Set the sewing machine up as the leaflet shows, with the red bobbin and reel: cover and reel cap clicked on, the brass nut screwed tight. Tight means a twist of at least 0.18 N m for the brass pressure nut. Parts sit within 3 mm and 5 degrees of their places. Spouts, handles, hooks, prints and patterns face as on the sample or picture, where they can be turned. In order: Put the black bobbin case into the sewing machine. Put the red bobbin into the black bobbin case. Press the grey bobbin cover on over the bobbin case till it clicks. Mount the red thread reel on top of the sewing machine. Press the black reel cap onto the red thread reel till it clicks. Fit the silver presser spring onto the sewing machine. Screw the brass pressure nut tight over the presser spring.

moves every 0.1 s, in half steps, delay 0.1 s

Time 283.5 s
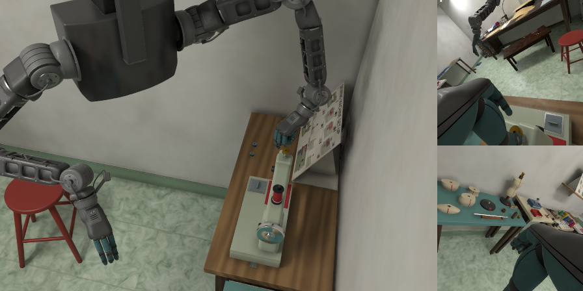C542 R419768438499600500552501415096t515488623i521606624m504606625r487607622e318708480 L561759542501600498586500551021t515478624i515428626m507457574r490460566e558629571

L487462504e484466513
L486456501e482464524
L482454499e481464532
L469452499e476460535
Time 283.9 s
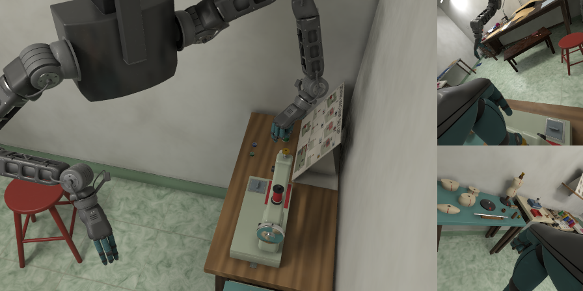C542 R419768438499600500552501415096t515488623i521606624m504606625r487607622e318708480 L558752543501600498586500551021t515478624i515428626m507457574r490460566e555623574

L458452502e472458536
L460464503e477468531
L470478501e486480523
L484492501e494494511
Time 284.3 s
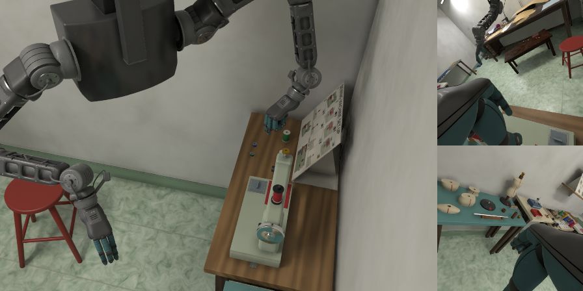C542 R419768438499600500552501415096t515488623i521606624m504606625r487607622e318708480 L551743543501600498586500551021t515478624i515428626m507457574r490460566e550615581

hold
hold
hold
hold
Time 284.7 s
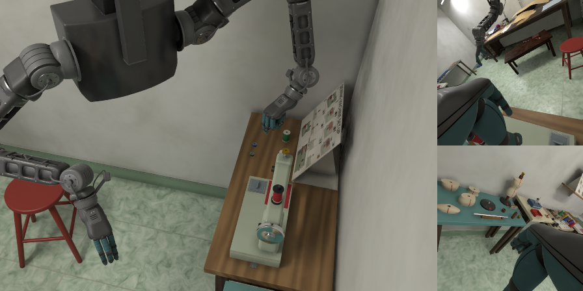C542 R419768438499600500552501415096t515488623i521606624m504606625r487607622e318708480 L549743543501600498586500551021t515478624i515428626m507457574r490460566e549614583

hold
hold
hold
hold
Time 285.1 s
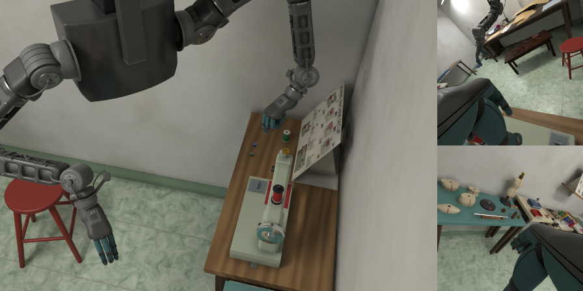C542 R419768438499600500552501415096t515488623i521606624m504606625r487607622e318708480 L549743543501600498586500551021t515478624i515428626m507457574r490460566e549614583

hold
hold
hold
hold
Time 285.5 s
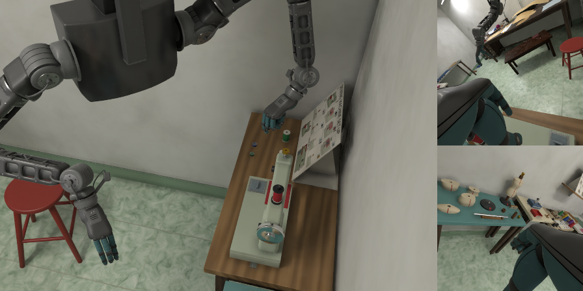C542 R419768438499600500552501415096t515488623i521606624m504606625r487607622e318708480 L549743543501600498586501551021t515478624i515428626m507457574r490460566e549614583

done
